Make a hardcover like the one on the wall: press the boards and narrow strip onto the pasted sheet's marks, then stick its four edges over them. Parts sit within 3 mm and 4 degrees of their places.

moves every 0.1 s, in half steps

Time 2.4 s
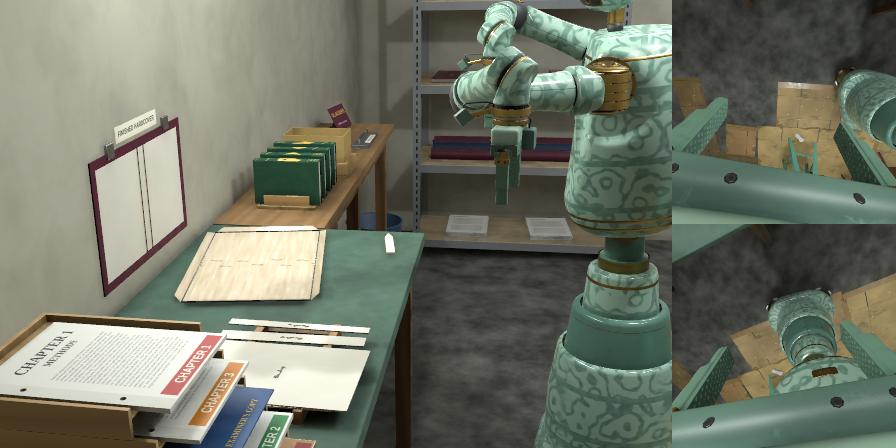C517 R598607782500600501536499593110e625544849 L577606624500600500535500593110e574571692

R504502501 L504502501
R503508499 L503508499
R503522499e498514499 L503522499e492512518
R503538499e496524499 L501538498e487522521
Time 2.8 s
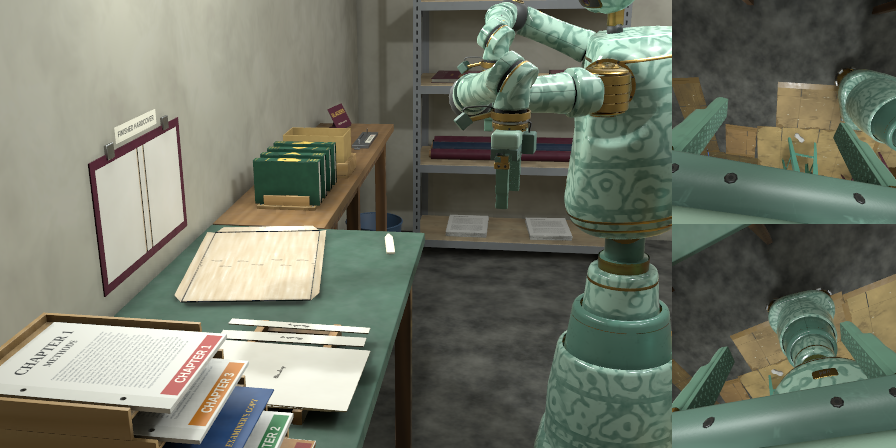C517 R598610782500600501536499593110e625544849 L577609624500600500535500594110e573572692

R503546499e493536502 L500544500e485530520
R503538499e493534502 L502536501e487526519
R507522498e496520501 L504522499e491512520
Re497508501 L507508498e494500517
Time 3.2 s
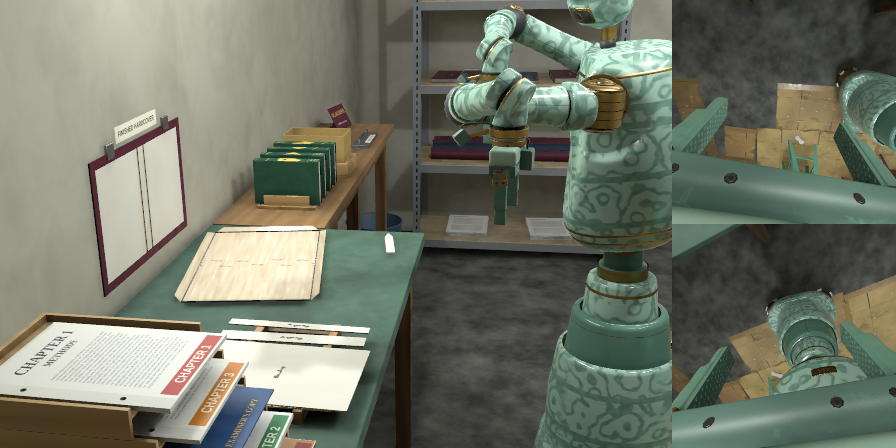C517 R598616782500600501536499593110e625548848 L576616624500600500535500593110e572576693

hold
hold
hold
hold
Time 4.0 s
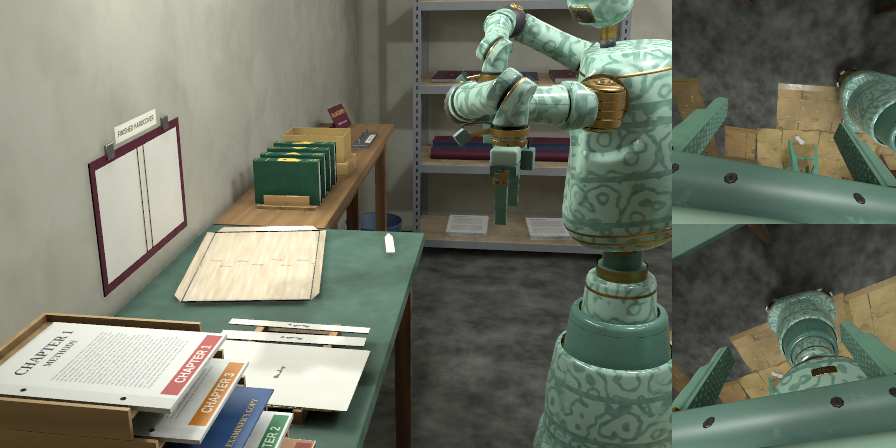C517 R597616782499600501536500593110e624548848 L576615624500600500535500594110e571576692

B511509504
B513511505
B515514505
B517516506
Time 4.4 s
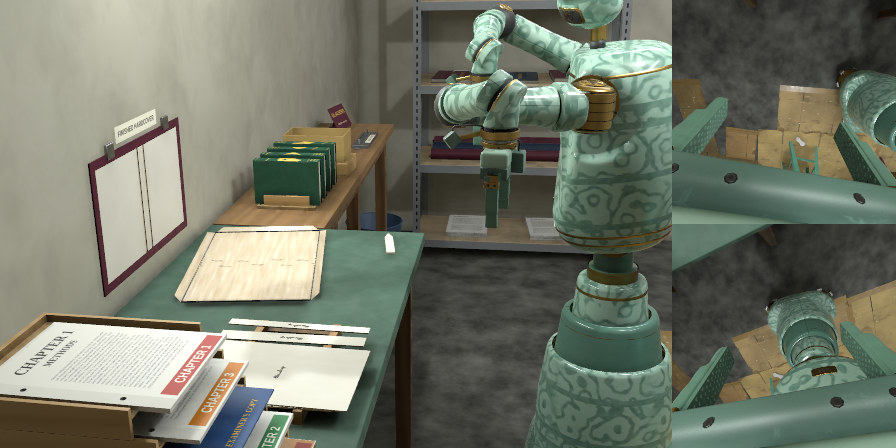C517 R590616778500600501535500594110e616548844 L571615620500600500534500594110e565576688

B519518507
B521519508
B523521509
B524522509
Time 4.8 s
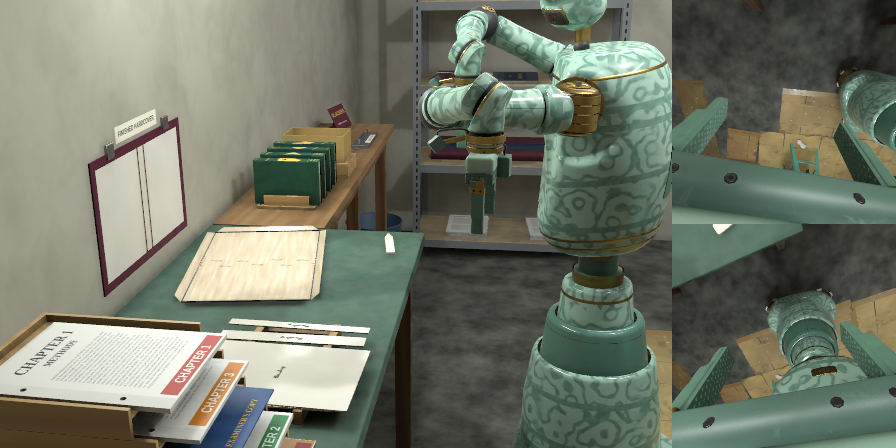C517 R577616771500600501532499595110e603548839 L563615612500600500531500595110e556576681

B525523510
B526524510
B527525510
B528526510
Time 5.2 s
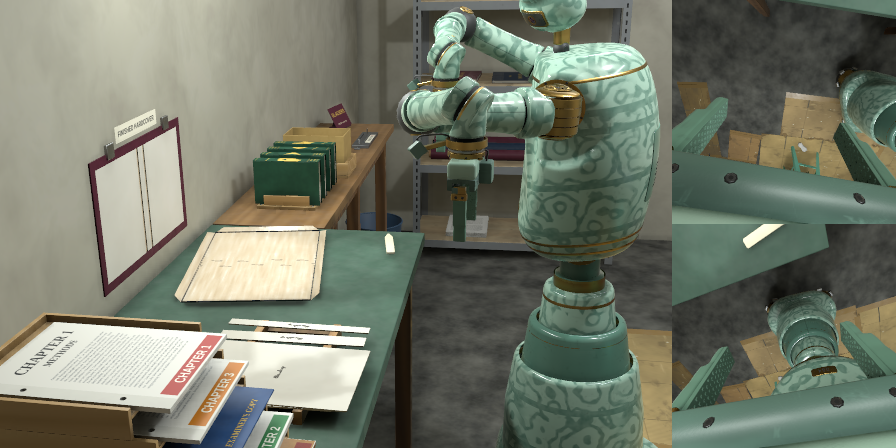C517 R563616762500600501530499596110e587548831 L553616603500600500529500596110e545576672

B528526511
B528526511
B527525510
B527524510
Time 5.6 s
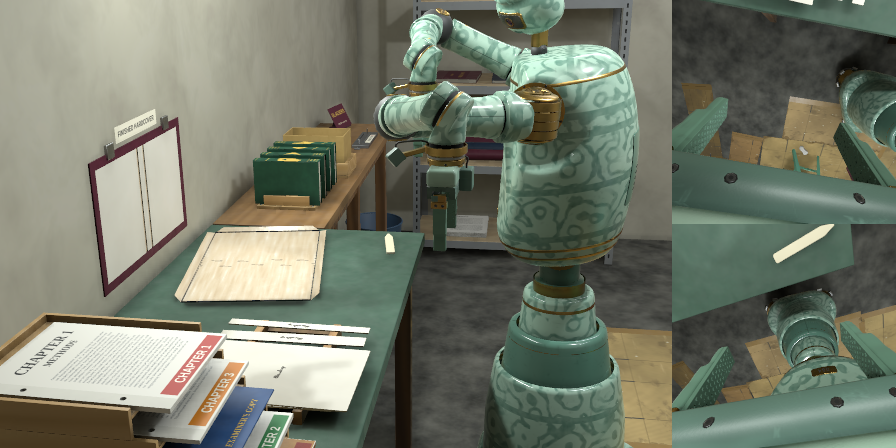C517 R549616752500600501527499596110e571548822 L543616593500600500526500597110e533576662

B526524510
B525523510
B524522509
B522520508
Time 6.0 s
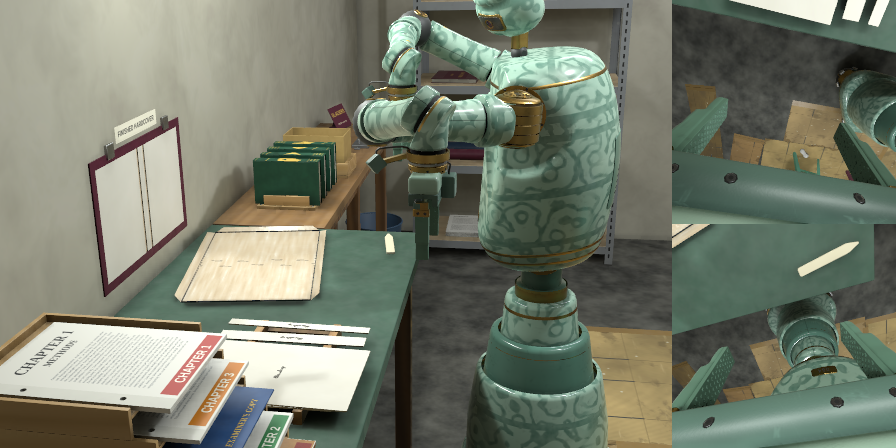C517 R536616743500600501524499597110e556548813 L535616584500600500523500597110e522576653

B520519508
B518517507
B516515506
B515513505
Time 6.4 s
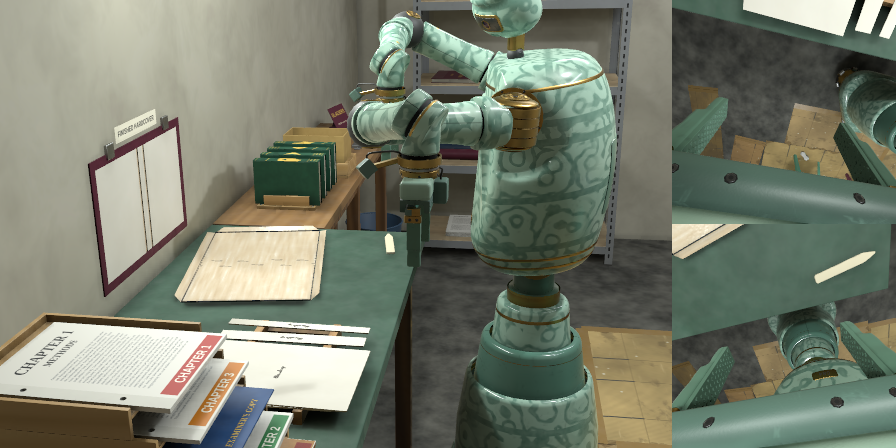C517 R530616737499600501522499598110e544549807 L532616578500600500521500598110e514576647

B513511505
B510509504
B506506503
B504504501
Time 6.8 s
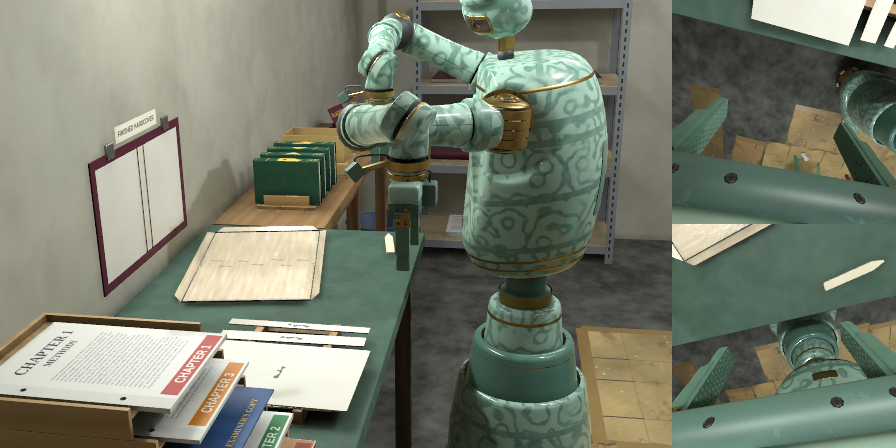C517 R523616733500600501521499598110e538549803 L527616574500600500520500598110e510576643

hold
hold
hold
hold
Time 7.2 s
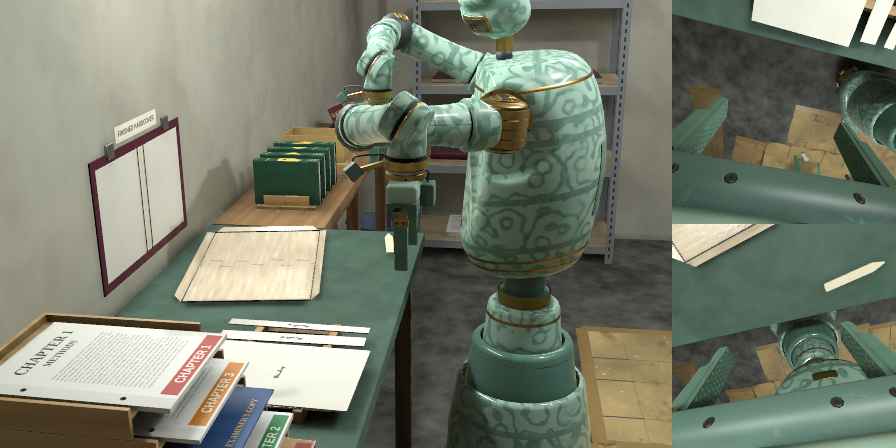C517 R523616733500600501521499598110e538549803 L526616574500600500520500598110e509576643

hold
hold
hold
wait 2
L503498499498498499500
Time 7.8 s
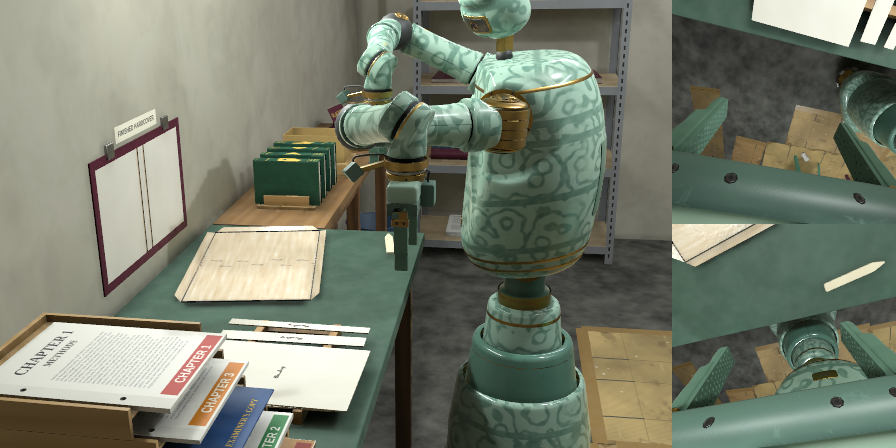C517 R523616733500600501521499598110e538549803 L526616574500600500520500598110e510576643

L508496494496494494500
L516490489492488491500
L524486485489480488500
L530480480485474482500e500528494
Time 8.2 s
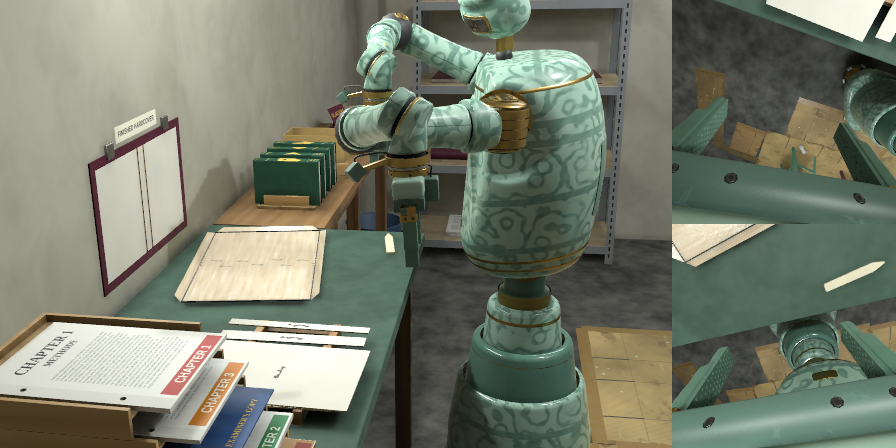C517 R523616733500600501521499598110e538549803 L530614571508600494509505599110e509578643

L533474475478468478500e501540492
L537466470470462475500e502544494
L540456469465458473500e504544495
L541444472456454473500e507552492
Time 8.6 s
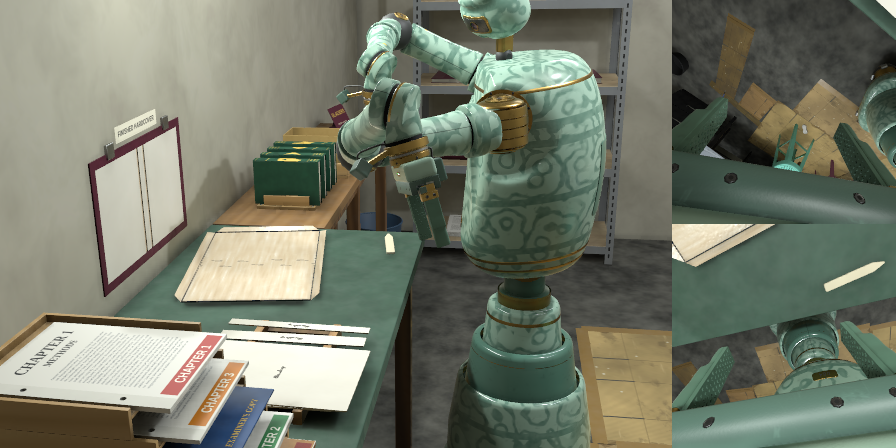C517 R523616733500600501521499598110e538549803 L538606565530593478485528595110e510586641

L536434474449452470500e509558491
L527424475440452472500e514562490
L517416480429454472500e517564487
L505406491420456474500e523570487
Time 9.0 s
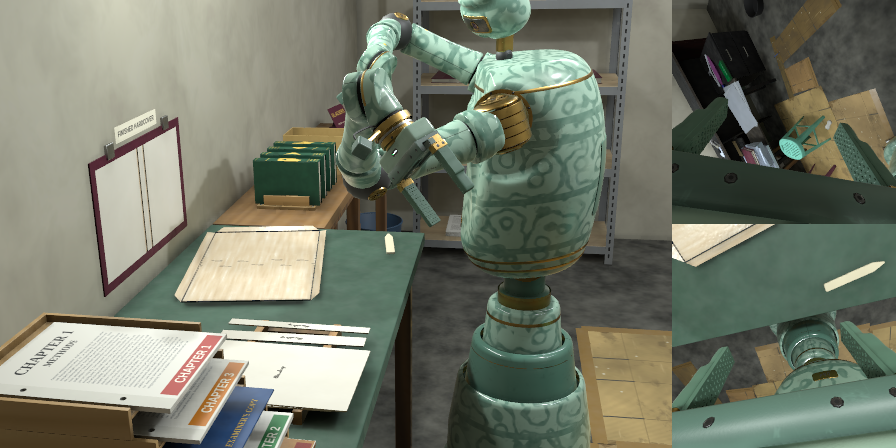C517 R523616733500600501521499598110e538549803 L542589561558568455466570562110e512599639

L487400502410462474500e530574485
L465400511402472478500e537576485
L439406526396486478500e541576484
L406422541396502478500e547576484
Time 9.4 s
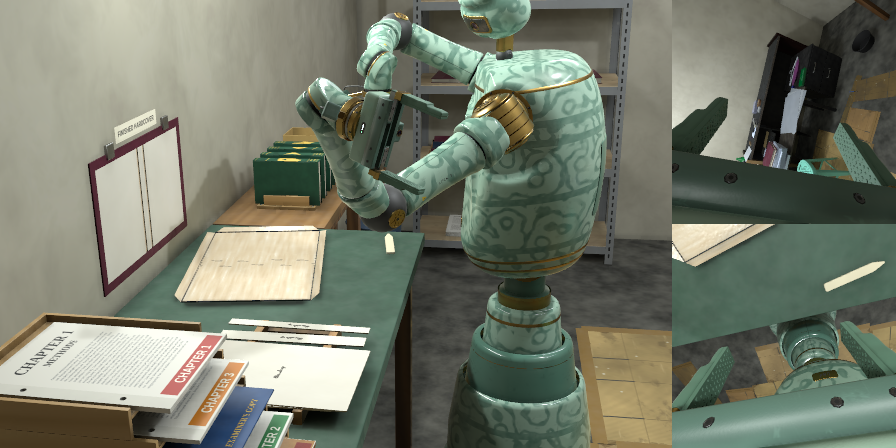C517 R523616733500600501521499598110e538549803 L533569565575516435474596494110e519614636

L370452556403524476500e556578485
L335500572420544467500e562580491
L309564586446560453500e566580499
L303630597477566437500e570576504
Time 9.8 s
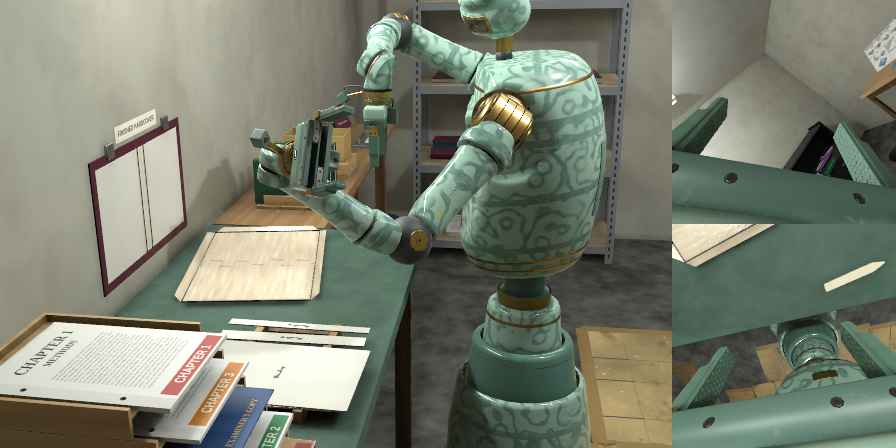C517 R523616733500600501521499598110e538549803 L502570578552467421486588454110e531630635

L322688605501562422500e571570507
L356726610516554408500e574560506
L393736612520548395500e575544491
L431714608516544381500e570518466
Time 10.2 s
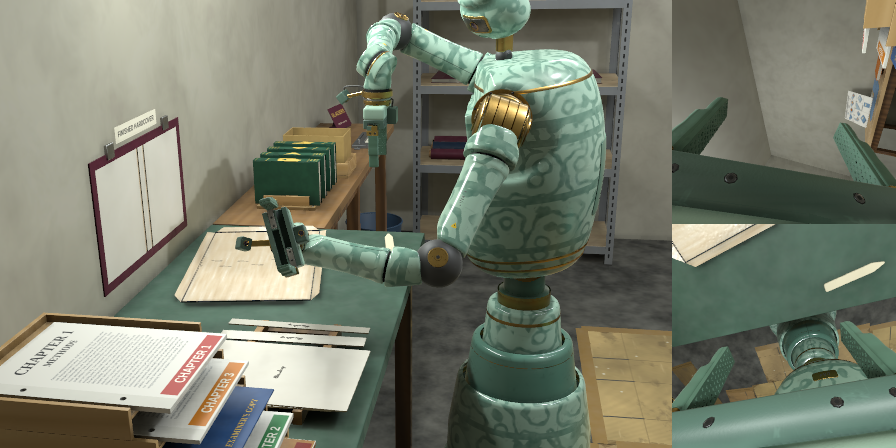C517 R522616733500600501521499598110e538549803 L469619603483461409532585458110e546642635

L457670597509542372500e557486437
L473624582501544372500e538454418
L484592566498548386500e521430410
L494576549504548404500e508412412
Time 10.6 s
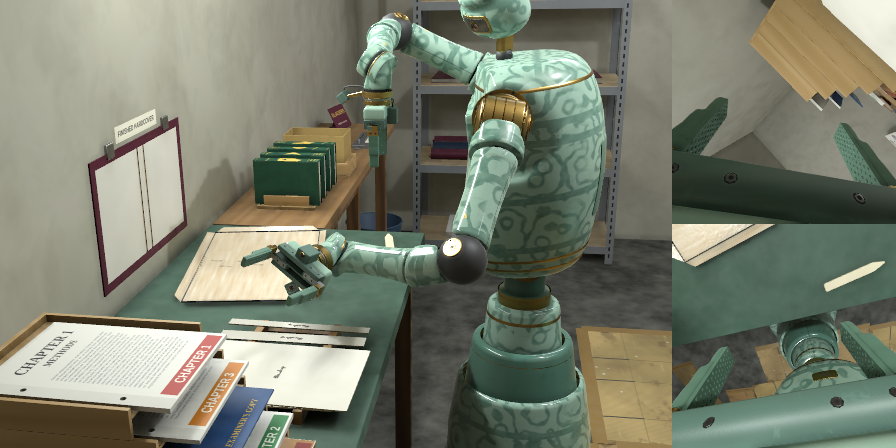C517 R523616733500600501521499598110e538549803 L464644619436498423571538440110e555635620

L507572530522542427500e501400420
L519564513543530447500e500394430
L530554499562512466500e501390441
L539542492577492479500e501390452
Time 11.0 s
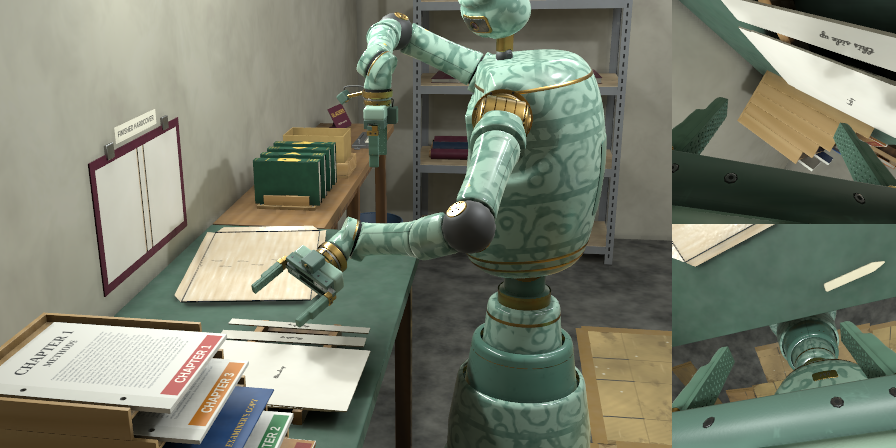C517 R523616733500600501521499598110e538549803 L469657622430543442572535440110e555614606

L546530490582472487500e502392461
L553518492585458492500e508396469
L562506497584448494500
L568498506580440495500
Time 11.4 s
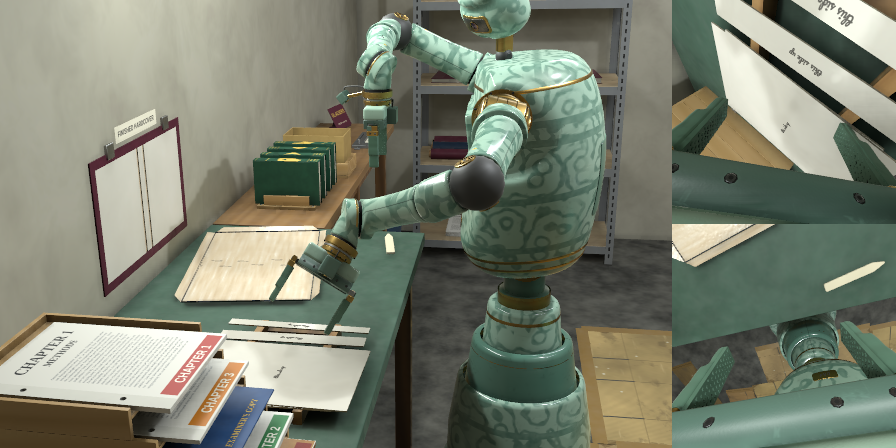C517 R523616733500600501521499598110e538549803 L481661620449576460585553492110e557593599

L573494514576434494500
L573488520571430494500
L571484526563430494500e530416497
L568482529557432494500e531428502
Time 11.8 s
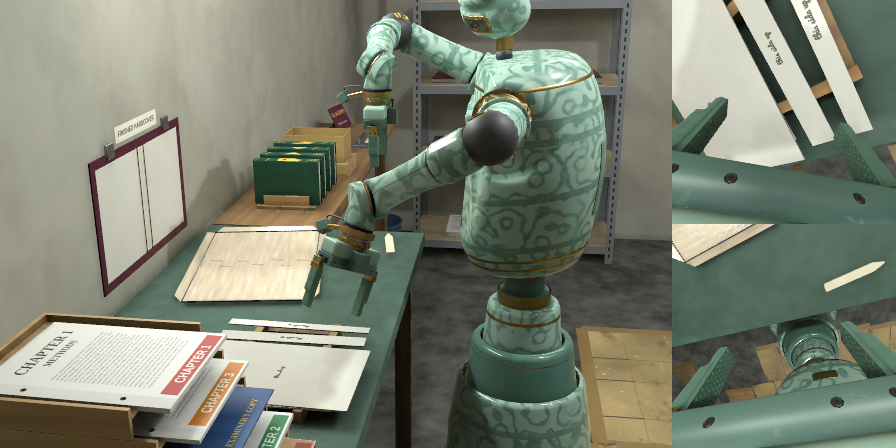C517 R523616733500600501521499598110e538549803 L496660625468593481574538556110e562573598

L562482529551434494500e525434508
L552482528542438493500e520438511
L544482527536444493500e518450510
L534480524532452494500e515454511
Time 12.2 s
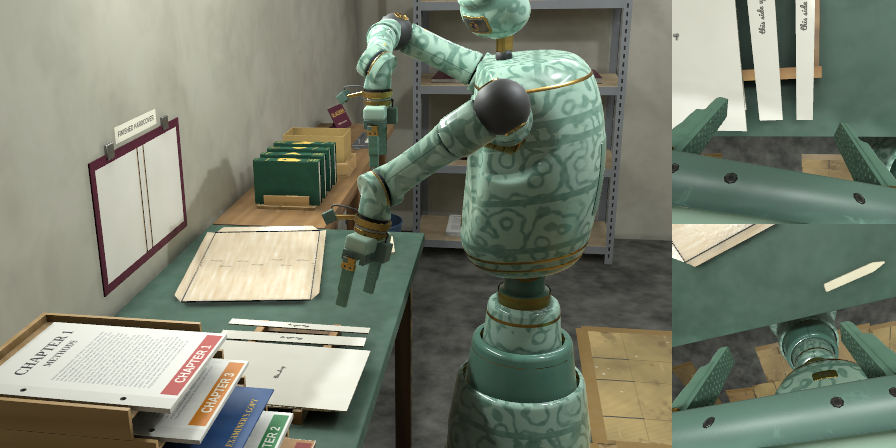C517 R522616733500600501521499598110e538549803 L507656630477597497542513590110e567561599

L528482518525460496500
L521488513518468496500
L515492511511478497500
L508494507507488498500
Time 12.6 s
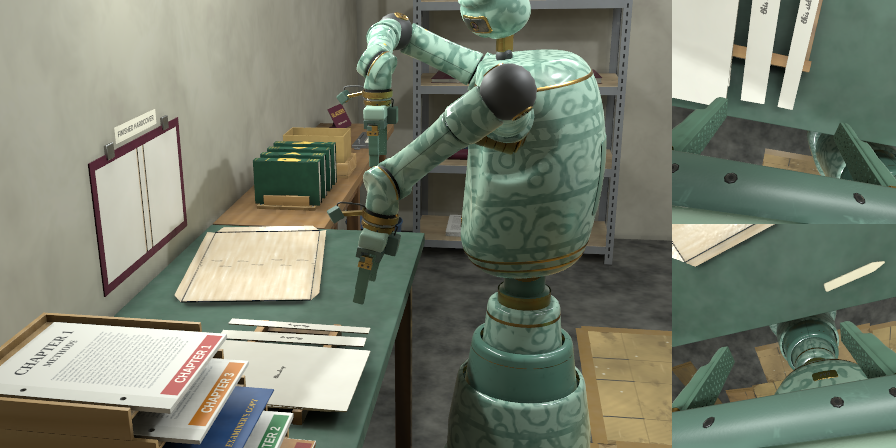C517 R523616733500600501521499598110e538549803 L511654633480598503523501597110e570555601

hold
hold
L500500500500500500500
hold
L500500500500500500491
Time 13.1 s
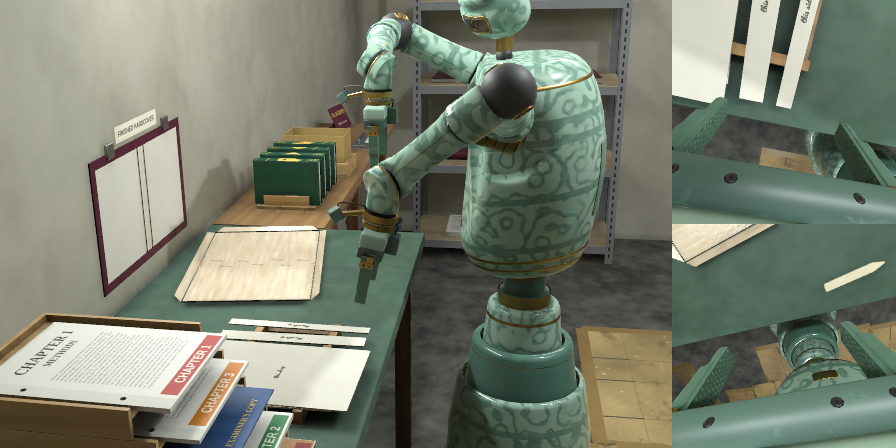C517 R523616733500600501521499598110e538549803 L511654633480598504522500598110e570555601

R491494503499496502500 L497506501
R477488505500492506500 L495516503499500497474
R457478509499484515500 L485532506500500494500
R437470513500476519500 L479548508499502491473
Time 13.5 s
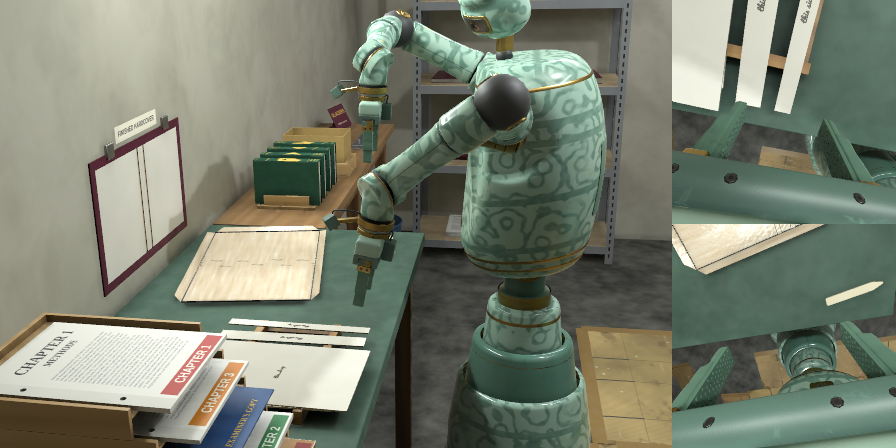C517 R516613735493600500513501599110e539548804 L509659633483598504522500598060e567559600

R423462515501472523500 L476560509497502491500
R419460515500470525500 L476562509497500491491
R423460517500472525500 L482554509498500493500
R427462516501472523500 L489544507499500496500
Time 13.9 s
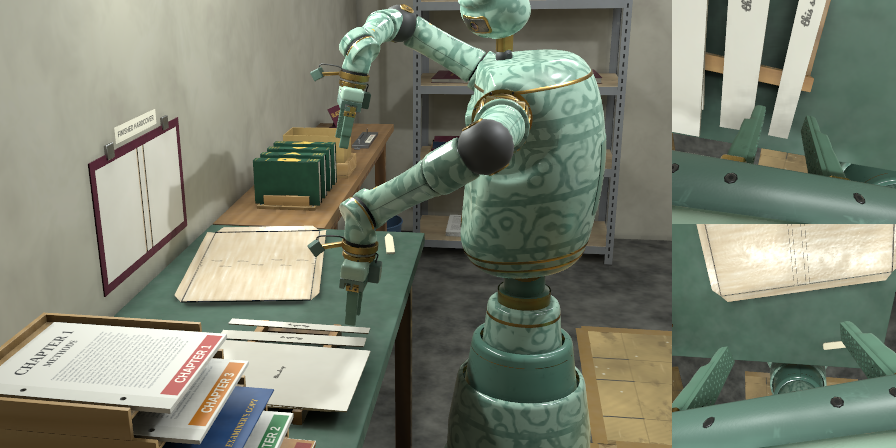C517 R501606737478598498494501600110e541544806 L504670635489599503522500597038e560577598

R444470511500478519500 L495534503
R464480507500486513500 L497528501
R482488504 L500518500
hold
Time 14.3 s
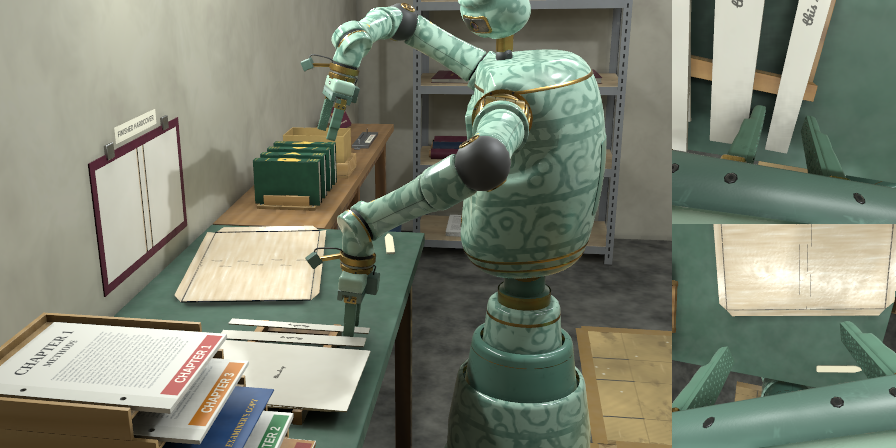C517 R492602739470595495482500598110e542544807 L503676635490599503522500597038e559584598

hold
hold
hold
L500498500500500500461
hold
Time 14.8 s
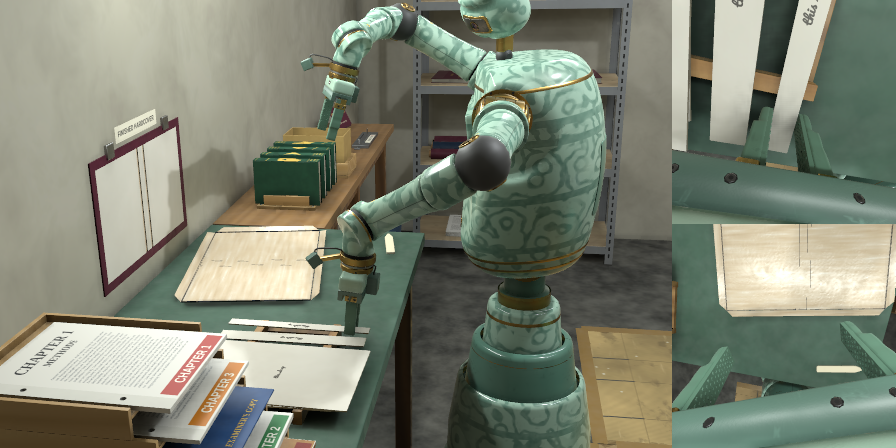C517 R492602739470595495483500598110e542543807 L504676635490599503522500597024e559584598

hold
hold
L502500501
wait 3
L499478502
L497460509
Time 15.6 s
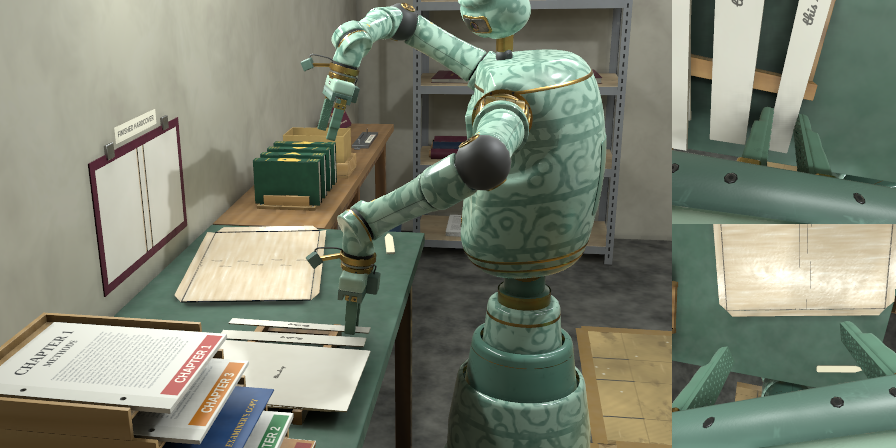C517 R492602739470595495483500598110e542543807 L503675635489599503522500597023e560583598

L492462537500498500500
L484478568500494500500
L476490591500492500500
L474498603500492500500
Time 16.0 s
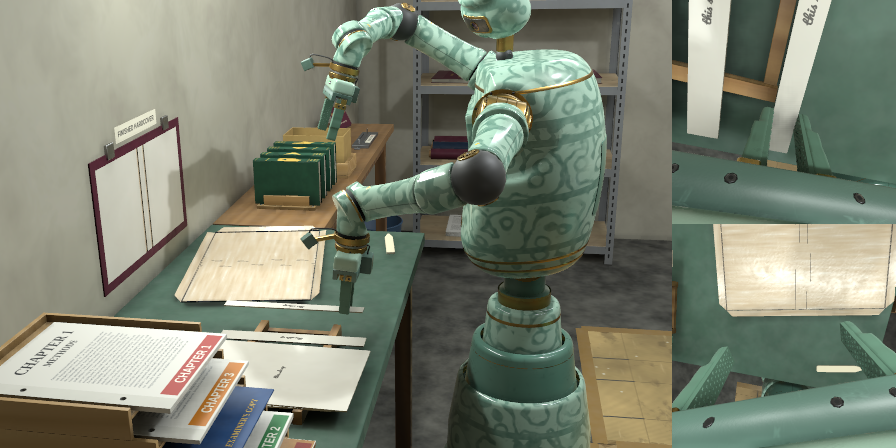C517 R493602739470595495483500598110e542543807 L500669648490599502519500598023e557594599

L472500609500492500500
L472500611499492502500
L472500611499492502500
L472500611499492502500
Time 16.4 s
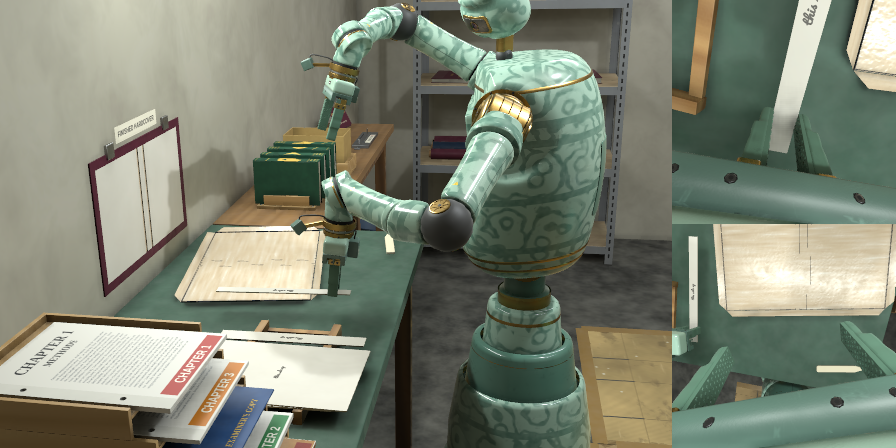C517 R492602739470595495483499598110e542543807 L494669670489599501513500599023e545617612

L472500611500492500500
L474500609500492500500
L474502609500492500500
L474502609501492503500
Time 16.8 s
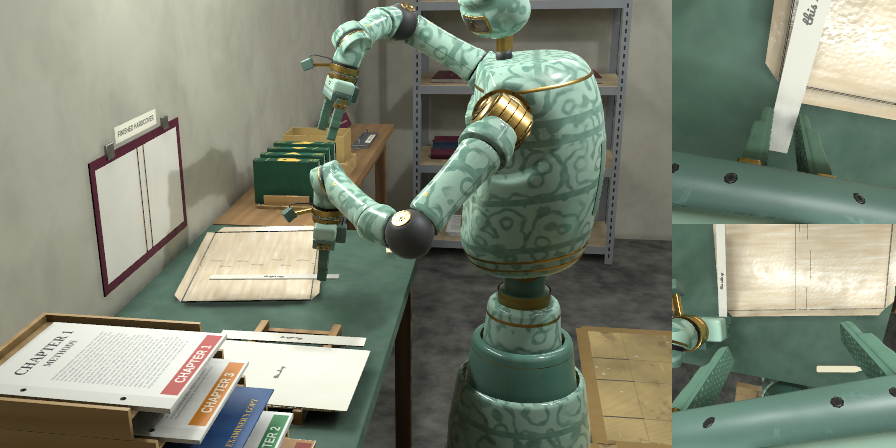C517 R492602739470595495483499598110e542543807 L489670690489599500508500600023e530626631

L474504609501494503500e456524599
L474506609502496501500e463522604
L472510609
L472512609
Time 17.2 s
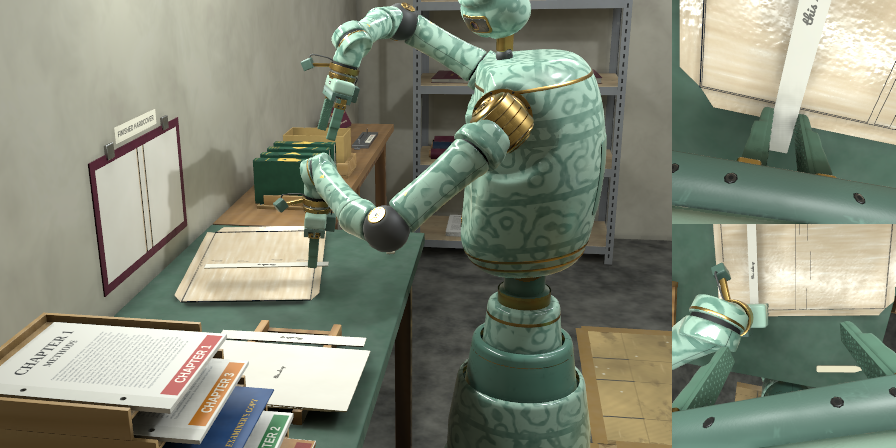C517 R492602739470595495483499598110e542543807 L482671716489599500503500600023e521629653

L473512607
L475514608
L474514603
L477516596501500503500
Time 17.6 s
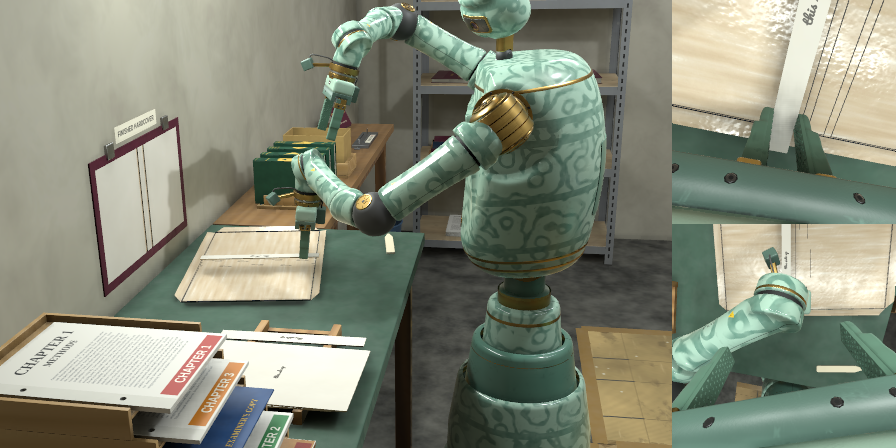C517 R492602739470595495483499598110e542543807 L477674739490599500503500600023e517628676

L483522564
L492526531
L497518508
hold
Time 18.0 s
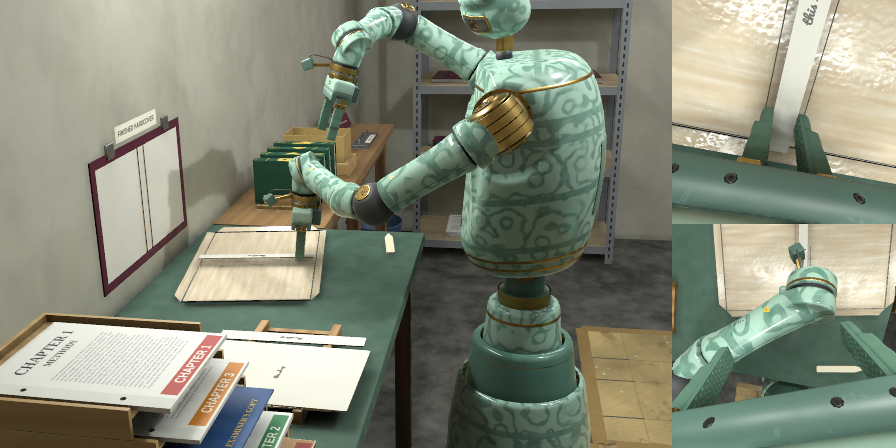C517 R492602739470595495483500598110e542543807 L474678748489599500503500600023e518627686

L501502498
hold
hold
L503504499
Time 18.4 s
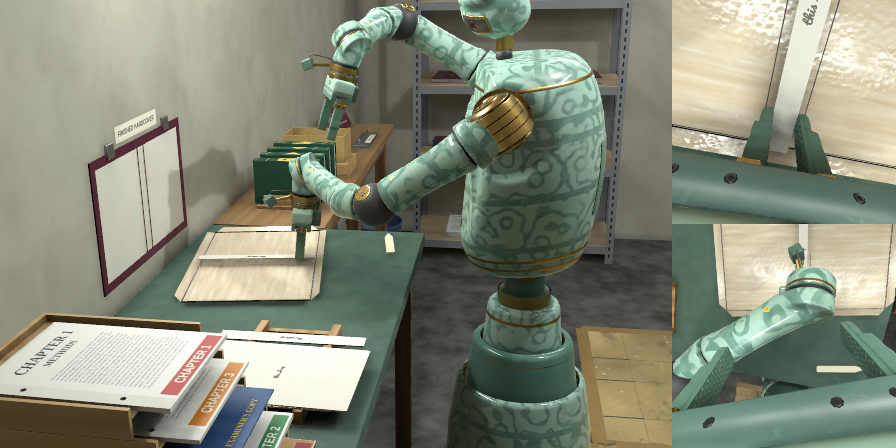C517 R492602739470595495483500598110e542543807 L474679748489599501503500600023e518628686

L502510501501500498500
L504512501
L504510501
L503508499
